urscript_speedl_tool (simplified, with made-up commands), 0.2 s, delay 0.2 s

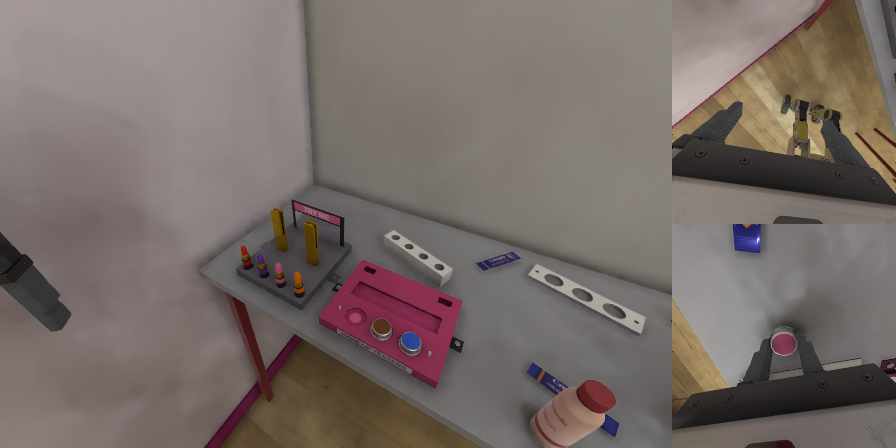R 514 464 100, 0 100 0, 52 0 86, 34. L -341 240 154, 0 100 0, 98 0 20, 110. Base. Camera 493, 0 60 80, 100 0 0

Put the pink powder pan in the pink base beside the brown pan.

right: speedl(in_tool([0.046, -0.006, -0.223, 0.00, 0.00, 0.00]), a=5)
right: rq_move(186)
left: speedl(in_tool([0.000, 0.000, 0.000, 0.00, 0.00, 0.00]), a=5)
left: rq_move(0)
set_base([0.000, 0.000, 0.00])
